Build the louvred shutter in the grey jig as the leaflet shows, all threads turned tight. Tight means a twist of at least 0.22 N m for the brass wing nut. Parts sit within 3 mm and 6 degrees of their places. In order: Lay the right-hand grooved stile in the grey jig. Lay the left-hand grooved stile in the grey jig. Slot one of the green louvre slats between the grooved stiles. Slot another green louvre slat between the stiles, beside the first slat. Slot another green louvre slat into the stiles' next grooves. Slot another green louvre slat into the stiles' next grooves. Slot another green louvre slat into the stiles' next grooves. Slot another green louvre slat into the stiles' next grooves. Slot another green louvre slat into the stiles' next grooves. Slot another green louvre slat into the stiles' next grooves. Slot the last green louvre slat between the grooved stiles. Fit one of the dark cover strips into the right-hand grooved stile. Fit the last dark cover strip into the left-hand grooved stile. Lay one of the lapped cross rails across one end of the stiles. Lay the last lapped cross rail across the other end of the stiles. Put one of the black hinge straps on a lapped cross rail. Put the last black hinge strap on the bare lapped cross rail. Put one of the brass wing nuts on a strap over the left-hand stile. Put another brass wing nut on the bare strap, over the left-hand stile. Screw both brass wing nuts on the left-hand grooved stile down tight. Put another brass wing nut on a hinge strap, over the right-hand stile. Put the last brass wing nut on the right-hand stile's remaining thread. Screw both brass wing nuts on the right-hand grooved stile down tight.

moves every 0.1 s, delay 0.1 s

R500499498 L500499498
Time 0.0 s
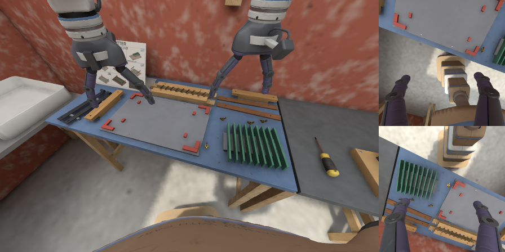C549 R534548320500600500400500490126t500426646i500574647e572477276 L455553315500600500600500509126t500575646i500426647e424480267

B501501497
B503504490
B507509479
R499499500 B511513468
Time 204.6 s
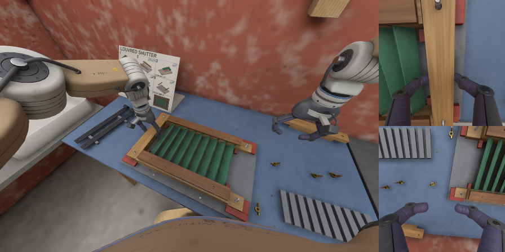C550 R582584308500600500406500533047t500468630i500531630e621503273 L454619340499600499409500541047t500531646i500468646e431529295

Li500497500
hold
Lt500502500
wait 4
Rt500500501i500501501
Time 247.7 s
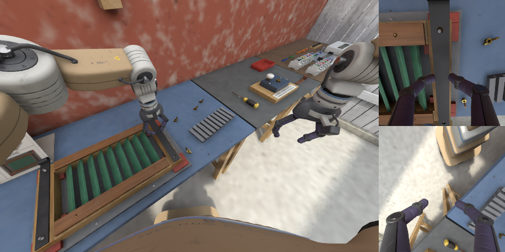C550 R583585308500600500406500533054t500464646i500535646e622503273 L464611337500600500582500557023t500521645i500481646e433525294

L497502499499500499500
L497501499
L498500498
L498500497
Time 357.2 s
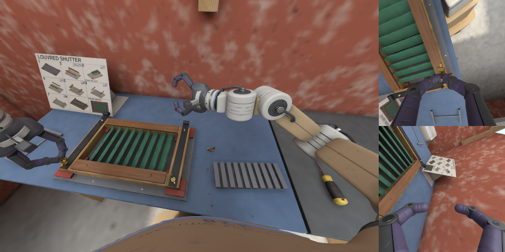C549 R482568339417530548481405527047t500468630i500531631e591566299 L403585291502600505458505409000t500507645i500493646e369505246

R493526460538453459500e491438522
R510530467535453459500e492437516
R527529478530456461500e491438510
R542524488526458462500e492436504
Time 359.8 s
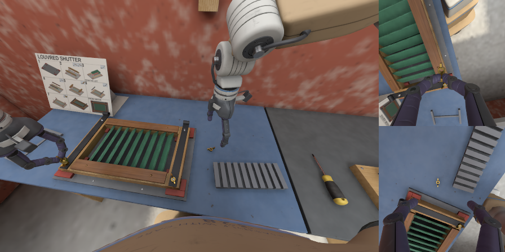C549 R524586317500600500524500403112t500437647i500566647e572497297 L404585291502600505458505409000t500507645i500493646e369505246

hold
Ri500501500
R501507498t500510500i500488500
R501523498t500513500
R501539499i500489500
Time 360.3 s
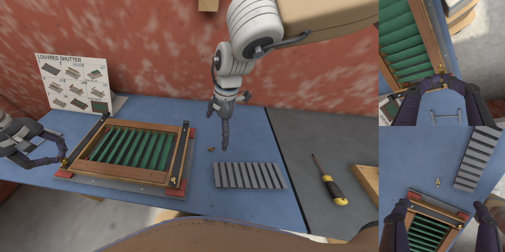C549 R524588317500600500524500403121t500431647i500568647e572500299 L404585291502600505458505409000t500507645i500493646e369505246

R501548499t500508499i500490499
R502549499t500506500i500489500
R502542498t500506500i500489500
R502530498501500501500t500506500i500488500
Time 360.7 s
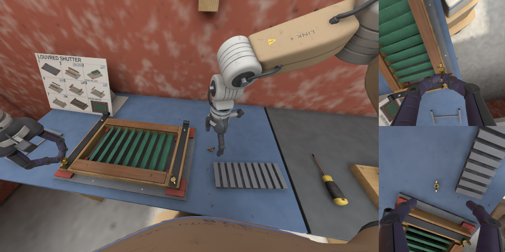C549 R524605317501600499524499403099t500441646i500556647e570509303 L404585291502600505458505409000t500507645i500493646e369505246

R501518499t500507500i500489500e497511504
R501509499t500507500i500489500
Rt500508500i500488500
R501500499t500508500i500488500
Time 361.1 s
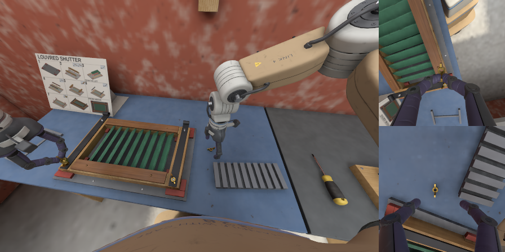C549 R524615317500600500524500403078t500449646i500544647e569515305 L404585291502600505458505409000t500507645i500493646e369505246

Rt500508500i500488500
Rt500508500i500488500
Rt500509500i500488500
Rt500512500i500487500
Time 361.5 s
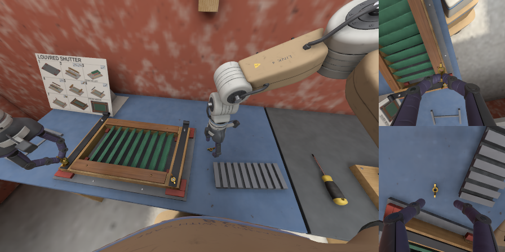C549 R524615317500600500524500403052t500460646i500528647e569515305 L404585291502600505458505409000t500507645i500493646e369505246

Rt500512500i500493500
Rt500512500i500494500
Rt500513500i500496500
Rt500502499i500496499
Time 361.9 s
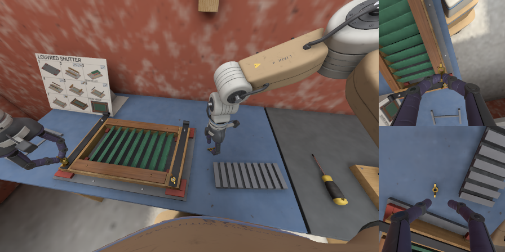C549 R524615317500600500524500403028t500474646i500519647e569515305 L404585291502600505458505409000t500507645i500493646e369505246

Rt500508497i500485495
Rt500501500i500499500
R500501505t500503501
R497506513500501500500t500501501
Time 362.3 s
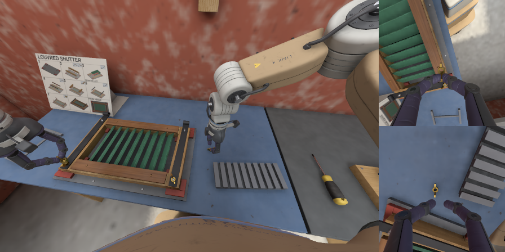C549 R524615317500600500524500403014t500481645i500511645e569516306 L404585291502600505458505409000t500507645i500493646e369505246

R497512514i500499499
R499517508500501500500t500503500i500501500
R501519501i500501500
R501518499t500500501i500501501
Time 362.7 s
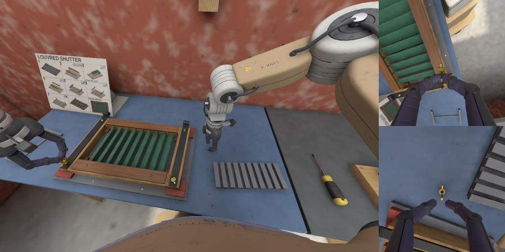C549 R523621322500600500523499403015t500483646i500514646e566521307 L404585291502600505458505409000t500507645i500493646e369505246

R501512499t500505500i500496500
R501507499
R501502499t500506500i500495500
R501500499t500505500i500496500
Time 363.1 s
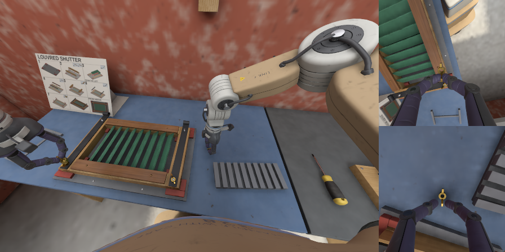C549 R523626322500600500523500403010t500486646i500512646e565524307 L404585291502600505458505409000t500507645i500493646e369505246

Rt500505500i500496500
Rt500505500i500495500
Rt500501500i500499500
Rt500509495i500486493
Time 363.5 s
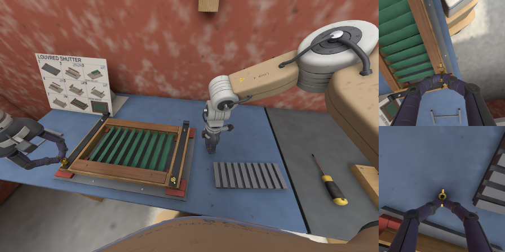C549 R523626322500600500523500403001t500491647i500509647e565524307 L404585291503600505458505409000t500507645i500493646e369505246

Rt500518490i500474484
Rt500524486i500466478
R501496499t500522487i500468479
R501486499t500522487i500468479
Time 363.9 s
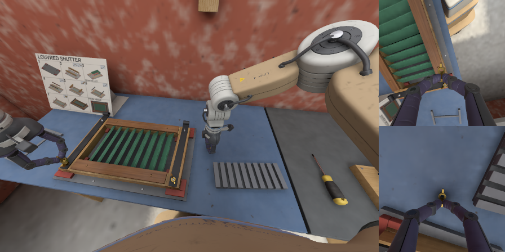C549 R523626322500600500523500403000t500493645i500507646e565524307 L404585291502600505458505409000t500507645i500493646e369505246

R501474499
R500465499
R500463498
R501467499
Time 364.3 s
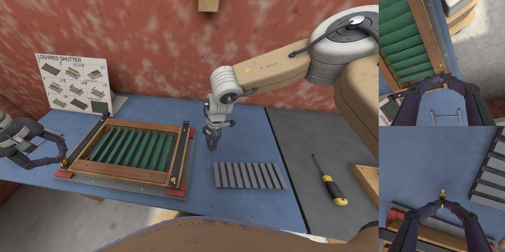C549 R522618322500600500523500403000t500493645i500507646e567518306 L404585291502600505458505409000t500507645i500493646e369505246

R501475499e500483494
R501483499
R501489499
R501494499
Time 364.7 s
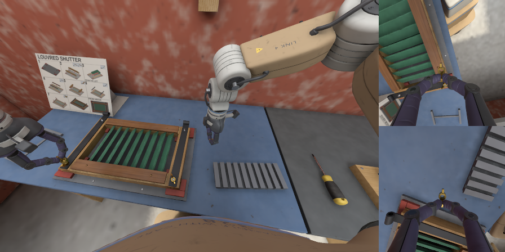C549 R522607322500600500523500403000t500493645i500507646e568511304 L404585291503600505458505409000t500507645i500493646e369505246

hold
hold
B500501500
B501507497
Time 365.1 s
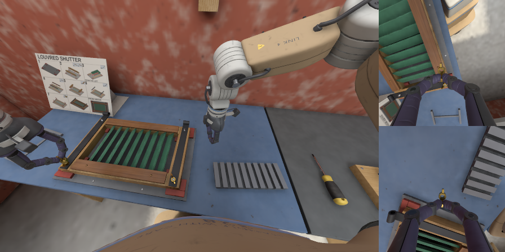C549 R522606322500600500523500403000t500493645i500507646e568510304 L404585291502600505458505409000t500507645i500493646e369505246

B501517493
B502528487
B503539482
B505550477
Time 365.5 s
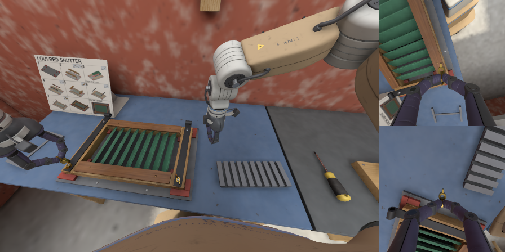C549 R522606322500600500523500403000t500493645i500507646e566510304 L403584291502600505458505409000t500507645i500493646e368505246

B506557474
B506564470
B507568468
B507570468
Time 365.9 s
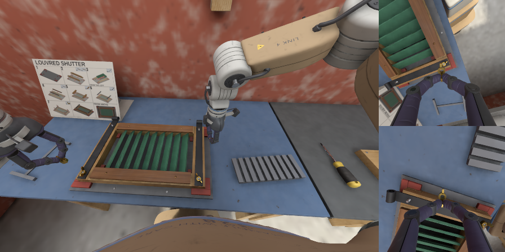C549 R522606322500600500523500403000t500493645i500507646e570510304 L403585291502600505458505409000t500507645i500493646e372505245

B507570469
B506567469
B506561472
B505556474
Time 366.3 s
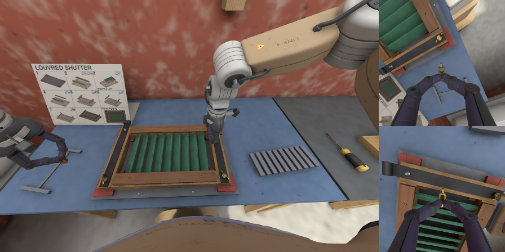C549 R523606322500600500523500403000t500493645i500507646e568510304 L404585291503600505458505409000t500507645i500493646e370505247

B504546479
B503537483
B502526488
B501513494
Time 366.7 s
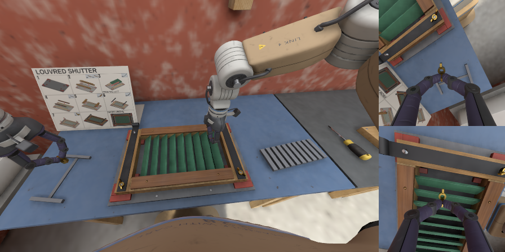C549 R523606322500600500523500403000t500493645i500507646e570510304 L404585291503600505458505409000t500507645i500493646e370505247

hold
hold
hold
hold
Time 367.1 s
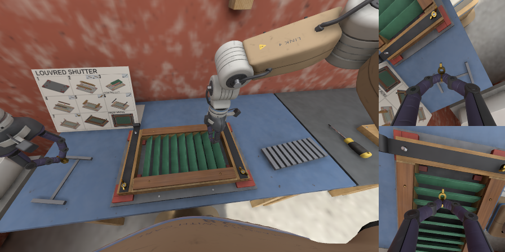C549 R522606322500600500523500403000t500493645i500507646e568510304 L404584291502600505458505409000t500507645i500493646e369505246

hold
hold
hold
R503499500500498500500 L503499501500499500500
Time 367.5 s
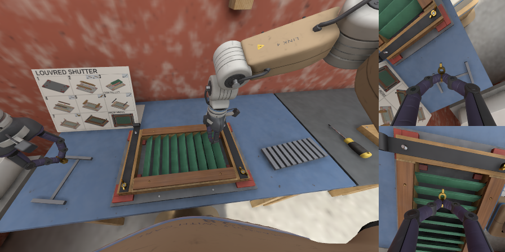C549 R522606322500600500523500403000t500493645i500507646e568510304 L404585291503600505458505409000t500507645i500493646e369505246

R507499505500487500500 L510505514500494500500
R511499510500474500500 L518512528500489500500
R516500515499464500500 L525518540500485500500
R519500517499460499500 L528520544501483500500
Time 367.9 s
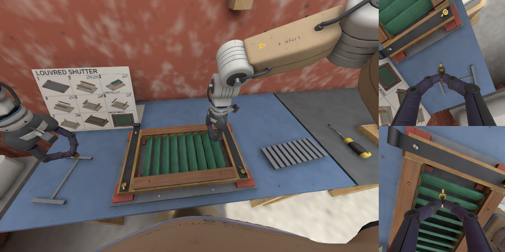C549 R526606326500600499551499414000t500493645i500507646e569509303 L409589301502600504471505405000t500507645i500493646e375504258

R519500517500458499500 L529520546501482500500
R518500516500457499500e505505502 L529520545501482500500
R518499516500458499500e507510504 L528520545501483500500
R519500516500458499500e506510504 L529521546502483501500
